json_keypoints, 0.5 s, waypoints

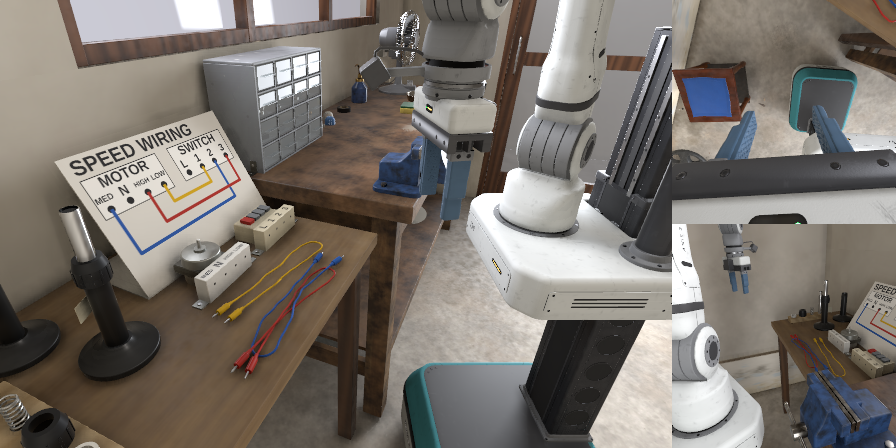R 354 300 307, 0 1 -100, 16 -99 -1, 60. Camera 479 738 514, 0 -87 -49, -100 0 0
{"arm": {"points": [354.5, 299.6, 426.8, 348.0, 339.6, 307.0, 360.9, 260.9, 306.6]}}

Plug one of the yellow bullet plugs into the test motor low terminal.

{"arm": {"points": [519.2, 230.0, 341.5, 510.2, 248.5, 221.5, 530.4, 213.1, 221.5]}}
